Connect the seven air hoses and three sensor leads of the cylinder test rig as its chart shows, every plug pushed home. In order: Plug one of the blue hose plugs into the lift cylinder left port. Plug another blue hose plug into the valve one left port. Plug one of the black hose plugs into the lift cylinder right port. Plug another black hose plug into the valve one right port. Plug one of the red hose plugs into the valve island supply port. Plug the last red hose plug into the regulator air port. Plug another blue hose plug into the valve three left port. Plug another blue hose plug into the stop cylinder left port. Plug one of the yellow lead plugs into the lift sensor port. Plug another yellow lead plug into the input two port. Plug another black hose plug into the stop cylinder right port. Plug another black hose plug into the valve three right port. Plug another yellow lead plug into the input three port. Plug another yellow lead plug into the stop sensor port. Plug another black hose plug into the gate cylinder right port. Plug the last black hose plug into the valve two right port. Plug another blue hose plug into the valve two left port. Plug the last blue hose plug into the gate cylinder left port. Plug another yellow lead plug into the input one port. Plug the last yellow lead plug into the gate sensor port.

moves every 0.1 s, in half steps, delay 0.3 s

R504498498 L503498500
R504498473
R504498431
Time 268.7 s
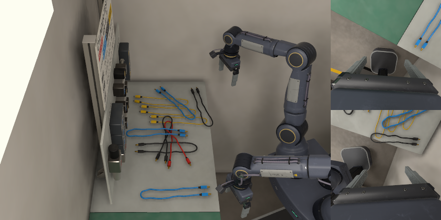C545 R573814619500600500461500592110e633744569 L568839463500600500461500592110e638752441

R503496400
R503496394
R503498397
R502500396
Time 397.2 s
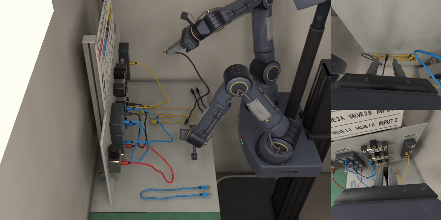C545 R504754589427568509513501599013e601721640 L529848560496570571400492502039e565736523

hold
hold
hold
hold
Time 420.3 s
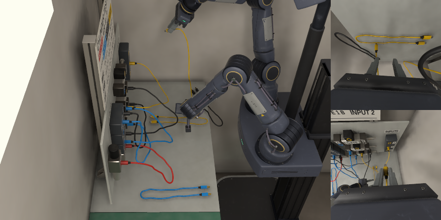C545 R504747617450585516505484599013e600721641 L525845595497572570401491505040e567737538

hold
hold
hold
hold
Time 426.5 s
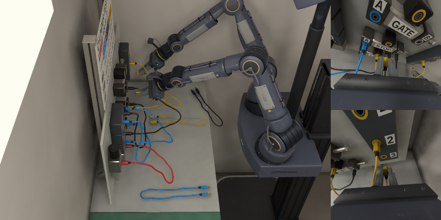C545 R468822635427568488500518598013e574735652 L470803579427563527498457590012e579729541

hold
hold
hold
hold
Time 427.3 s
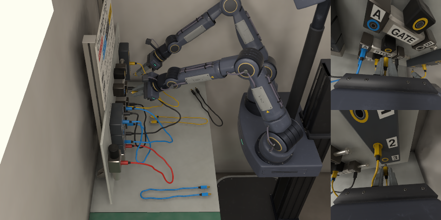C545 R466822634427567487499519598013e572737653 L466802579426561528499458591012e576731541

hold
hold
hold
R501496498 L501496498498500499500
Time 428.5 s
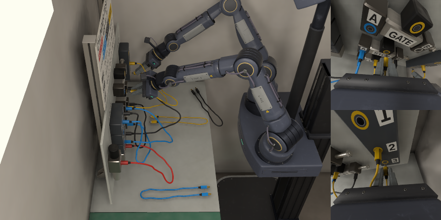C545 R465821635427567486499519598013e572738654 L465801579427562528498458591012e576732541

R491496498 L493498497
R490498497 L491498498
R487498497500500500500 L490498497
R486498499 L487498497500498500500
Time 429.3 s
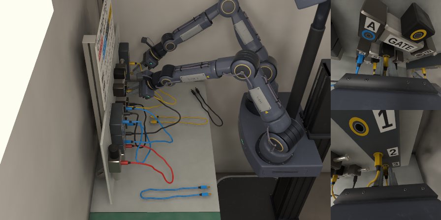C545 R462821635427567486498519598013e570740654 L461801579428563528498458591012e573734542

R474498497 L476498498
R476498498 L478498498
R474498497 L477498497
hold
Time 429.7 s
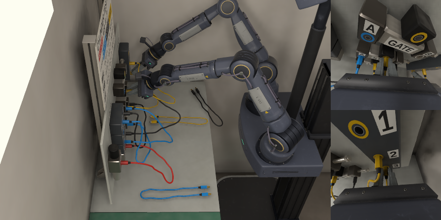C545 R460821634428568486498519598014e568741654 L460801579428564527498458591012e571735542

hold
R486498499 L487498497
R496498499499500504510 L497498497500500503511
R498498499 L500498497500500503500
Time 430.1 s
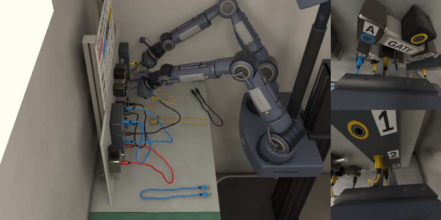C545 R460821634428568486498519598013e568741654 L460801579428564527498459591012e571735542

hold
hold
L497496503
hold
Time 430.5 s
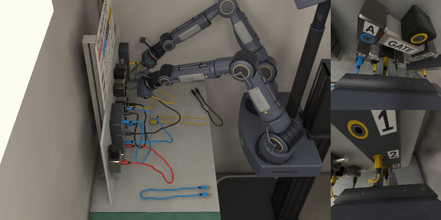C545 R460821634428568486498519598013e569740654 L460801579428564527498459591017e572734542

hold
hold
hold
hold
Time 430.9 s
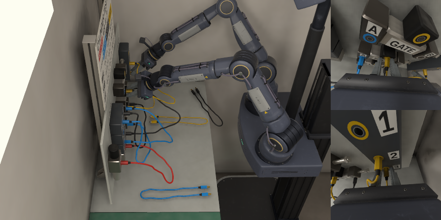C545 R460821634427567485498519598023e569740655 L460801578428563527498459591022e572734542

hold
R501498498
hold
hold
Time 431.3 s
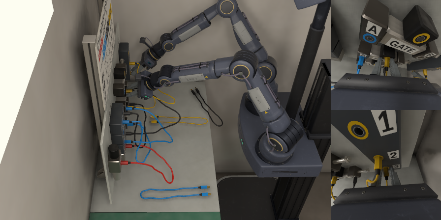C545 R460821634427567485498519598023e569740655 L460801578428563527498459591022e572734542

hold
R512488502507500501500 L506492499502500501517
R525476504514502501500 L515484497
R547458505518506499500 L532474489503500500500
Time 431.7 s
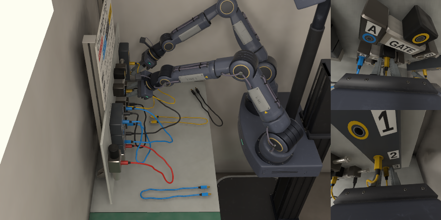C545 R460821634427567485498519598023e569740655 L460801579427563527498459591022e572734542

R567444506517512498504 L547466484503500497500
R585430509505524494500 L563462479503498493500
R594428514492536491500e592448466 L575466483504496485500
R599432518482546488500 L585474486505496478500
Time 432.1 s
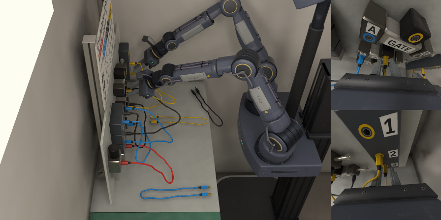C545 R464817636427568492500511599023e573734648 L462799578427563528498458591023e575732540

R601444522477552484500 L594480488507496472500
R593476521476550476500 L597486488508496468500
R582512522477548468500 L593494490508498468500
R574548523483548461500 L587508493508498468500
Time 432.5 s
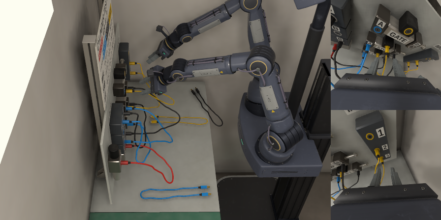C545 R483802638430572506523514596027e592722640 L477792575433569528492455589039e587724536

R566568517497544456500 L579520497507496469500
R565574509515542459500 L571534501505496471500e518496497
R569570504530540463500 L566546501504496473500
R581570501538538472500 L564554503501494473500
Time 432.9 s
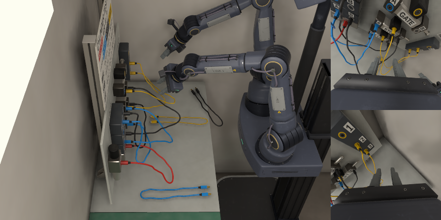C545 R500803643451586515558519579027e600721641 L496791573449580532480453586039e597720529

R588576502539538480500 L565554506501492473500
R598584502532542489500 L568558508503492471500
R599586505522542495500 L566558507502492468500
R594590511519540502500 L567558506502490468500
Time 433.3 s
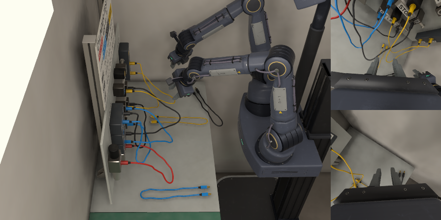C545 R514819645482590540580489559027e589722631 L510800574465588532468456584039e599719529

R580592516519534508500e434538413 L568554508504488470500
R560588518522524510500 L563548507504488473500
R540576517528514510500 L554540503504490475500
R526554513523508506500 L540528501504492483500
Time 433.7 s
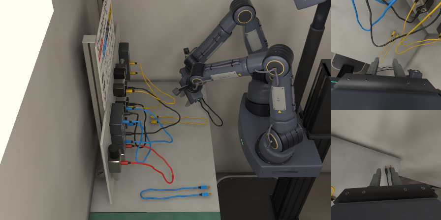C545 R534837646501581559592477531027e578725617 L524812575482593532454463581039e598720531

R517534508516504505500 L528518500502494488500
R509514505507502503500 L514506501
R506506502
L503500500
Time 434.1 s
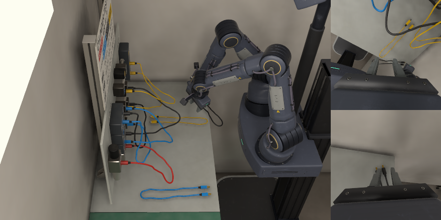C545 R543853650504569573597478515027e563739595 L535821576496594534442470575039e596720532

hold
hold
hold
hold
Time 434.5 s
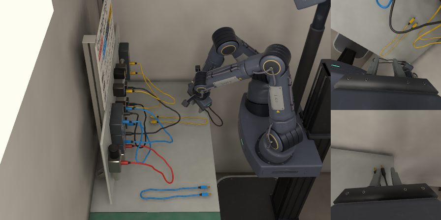C545 R544855651504566575597479513027e561742591 L536822577497594534440471575039e596720532

hold
R500500500
hold
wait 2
R506504505501504498500
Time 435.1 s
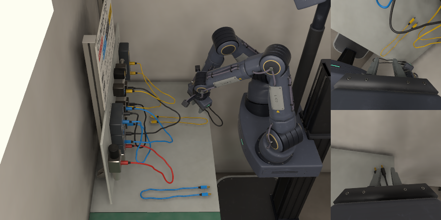C545 R544855651504566575597479513027e561742591 L536822576497594534440471575039e596720532

R508512512501506496500
R506524518501508496500
R507532521501508496500
R506530518
R501520511
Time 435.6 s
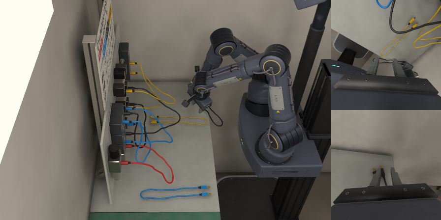C545 R545857652507566575597477510027e559744592 L536822576497594534440471575039e596720532

R495510503
R491504498
R490506497499500502500
R490506497499500504500
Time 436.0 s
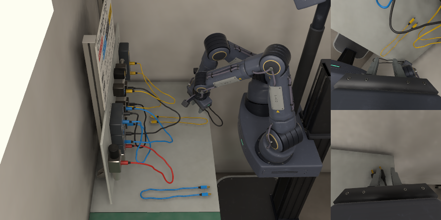C545 R545863655511565575597476507027e554750592 L536822576497594534440471575039e596720532

R493508497499500504500
R493510497499498504500
R496514499
R498516499497498503474
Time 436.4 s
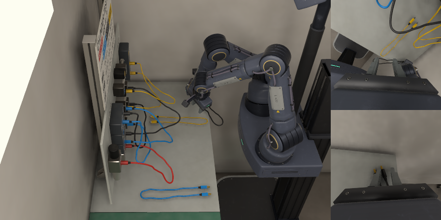C545 R543863655510565575597477507026e553751592 L536822576497594534440471575039e596720532

hold
hold
hold
hold
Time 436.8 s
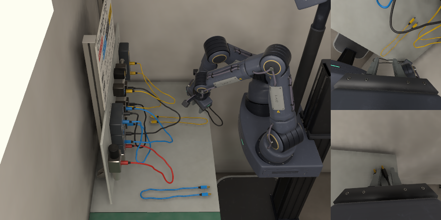C545 R543864655508565576598480507026e553752590 L536822576497594534440471575039e596720532

R502502501498500499500
hold
hold
R502500501500500500500
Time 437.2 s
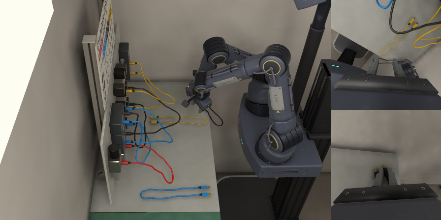C545 R543865655508565575598479507013e552753589 L536822576497594534440471575039e596721532

hold
hold
R501500498
R503498500500500500500
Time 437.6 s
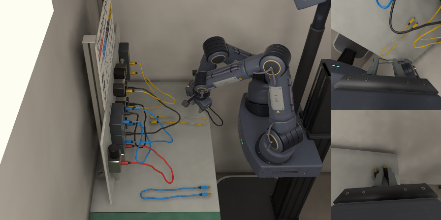C545 R543865655509565575597478507012e552753590 L536822576497594534440471575039e596720532

hold
hold
R501500498
R501500498500500500513
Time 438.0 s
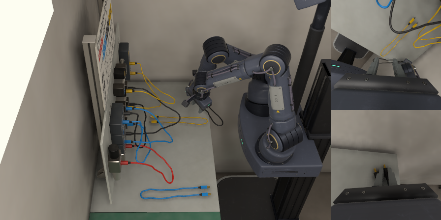C545 R543865655509565576597478507012e552753590 L536822577497594534440471575039e596720532

hold
hold
hold
hold
hold
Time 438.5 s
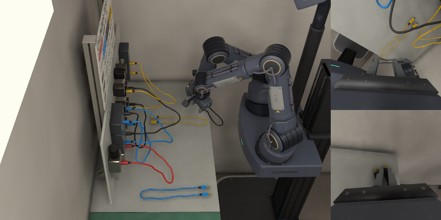C545 R543865655509565576597478507012e552753590 L536822577497594534440471575039e596720532

R502498501
R502500501499500504500
R500504500497498510500
R501506498497496516500
R500506497497496516500e506508474
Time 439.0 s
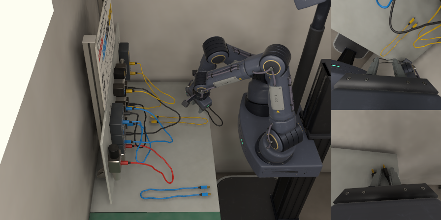C545 R543865655509565575597478507025e552753590 L536822576497594534440471575039e596720532

R503502497498498512500
hold
hold
R502500501500500500475
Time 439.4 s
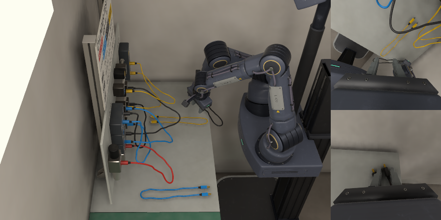C545 R542866655501567574599488510025e554754585 L536822576497594534440471575039e596720532

hold
hold
hold
hold
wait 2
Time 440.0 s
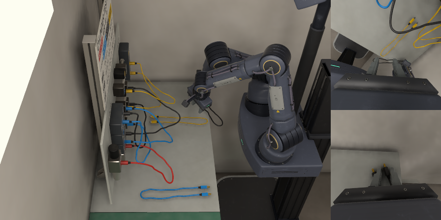C545 R543866654500567574599490510022e554754584 L536822576497594534440471575039e596720532

hold
R501486498 L502500501501498498500
R500468497497500497500 L502502504
R495440493488500493500 L501504506501498496500
R488418486479500491500 L500506510502496494500
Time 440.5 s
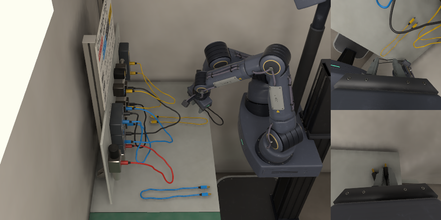C545 R543866655500567574599489510013e554754584 L536822576497594534440471575039e596720532

R476398476476492488500 L497510513503494493500
R467392468479484488500 L496512515503494493500
R460388463485474493500 L495514516505492491500
R459390462494466501500 L495518519507492488500
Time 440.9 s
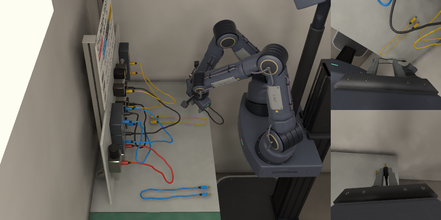C545 R540853652503574567598486512013e562738598 L536824578500594535437473573039e594721533

R457390461501462506500 L492520522509492489500
R459388459504462508500 L492520522509490489500
R457388458502464507500 L493518525509490489500
R457388455499464504500 L493520525510492488500
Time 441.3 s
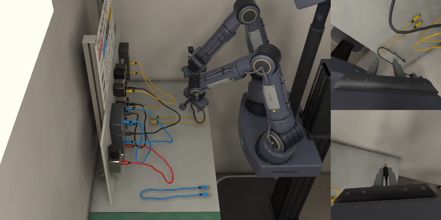C545 R532829645492580559593485533013e583723617 L534827582505592539431475568039e589723536

R454394452500464503500 L491520524510492490500
R447398447500464503500 L492520522509490489500
R443398444503464503500 L494520523507490488500
R443400444503464503500 L493520525506490487500
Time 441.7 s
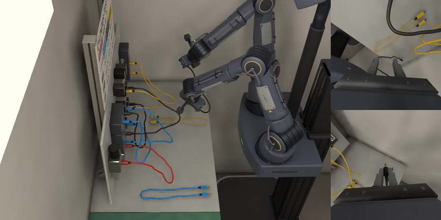C545 R523807636474580554582488556013e599718628 L532832587510589545425477562039e582727539

R446404446505468504500 L494520523504492488500
R452406451505470504500 L494520523504492488500
R468414464504474501500 L494520523504492488500
R482422478504476501500 L494518523504492488500
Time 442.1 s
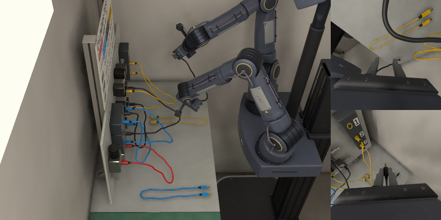C545 R511786625460578547565488575013e602718631 L530836593515585550419481556039e575732542

R493428489504476501500 L493520525504492488500
R499432494504476498500 L493520525504494488500
R503440497504476498500 L494518523504494488500
R503446497504476498500 L494516523504494488500
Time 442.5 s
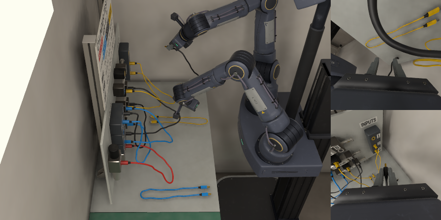C545 R504768619451577541549486586013e602718631 L529841598519582553415487551039e570737545

R504460498503482500500 L495514519505494491500
R503474500501490498500 L497512516505496491500
R501488498 L497510513505496494500
R503496497500498500500 L497508510504496495500
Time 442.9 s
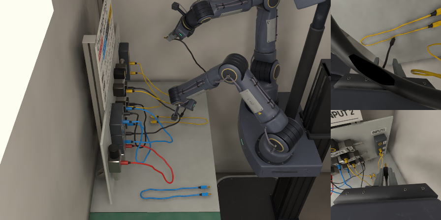C545 R504756618445576534534483593013e605718635 L527845603524579557412494546039e565742547

L498504506503498497500
hold
R501498498 L503502500
hold
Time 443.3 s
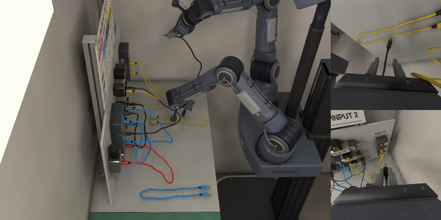C545 R504755618444577532531483594013e606718636 L526847606526576559410496544039e561746548

hold
L501498498
hold
hold
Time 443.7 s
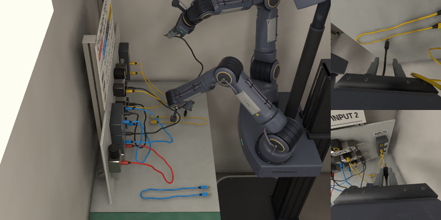C545 R504754618444577532531483594013e606718636 L526847606527576560410497544039e561747548

hold
hold
R504498495
hold
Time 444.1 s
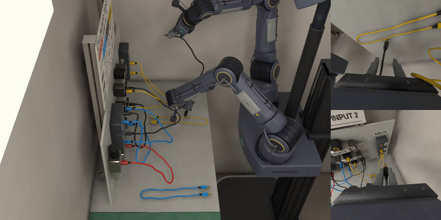C545 R504754618444577532531483594013e606718636 L526847606527576560410497544039e561747548

hold
hold
L501512493502500504500e500504503
L498526486502500510500
